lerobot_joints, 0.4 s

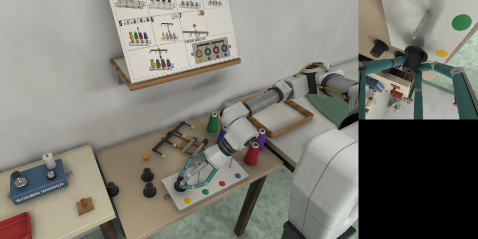R joints 75 34 -102 119 -129 38 113, 373 142 70, 17 66 -73, -97 25 0, 17, tips 0 -34 199, 4 4 198, -5 3 198. Torso joints 346. Camera -61 409 787, 68 -38 -63, -48 -88 2
{"j1.pos": 74.6, "j2.pos": 33.7, "j3.pos": -102.2, "j4.pos": 118.9, "j5.pos": -129.5, "j6.pos": 37.7, "j7.pos": 112.6, "grip.pos": 10, "thumb_x.pos": 0.0, "thumb_y.pos": -34.1, "thumb_z.pos": 198.6, "index_x.pos": 3.7, "index_y.pos": 3.6, "index_z.pos": 198.1, "middle_x.pos": -4.6, "middle_y.pos": 3.1, "middle_z.pos": 198.3, "t1.pos": 346.2}

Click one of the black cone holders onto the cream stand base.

{"j1.pos": 72.9, "j2.pos": 33.4, "j3.pos": -102.7, "j4.pos": 117.4, "j5.pos": -130.6, "j6.pos": 36.8, "j7.pos": 111.9, "grip.pos": 30, "thumb_x.pos": 0.0, "thumb_y.pos": 6.3, "thumb_z.pos": 184.9, "index_x.pos": -39.6, "index_y.pos": -22.8, "index_z.pos": 167.5, "middle_x.pos": 40.4, "middle_y.pos": -22.9, "middle_z.pos": 167.3, "t1.pos": 346.0}
